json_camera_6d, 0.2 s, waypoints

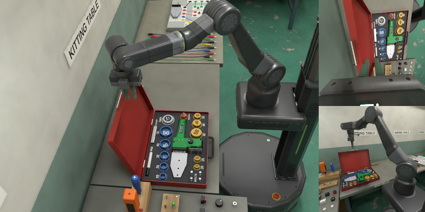R -109 -38 1217, 13 69 71, 98 0 -19, 16. Base. Camera 1191, -9 -69 -72
{"arm": {"position": [-0.109, -0.038, 1.217], "rotation": [0.133, -0.724, 0.677, 0.982, 0.005, -0.187], "gripper": 0.016}, "base": [0.000, 0.000, 0.000]}

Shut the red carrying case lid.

{"arm": {"position": [-0.150, -0.047, 1.233], "rotation": [0.132, -0.724, 0.677, 0.980, -0.005, -0.197], "gripper": 0.016}, "base": [0.000, 0.000, 0.000]}
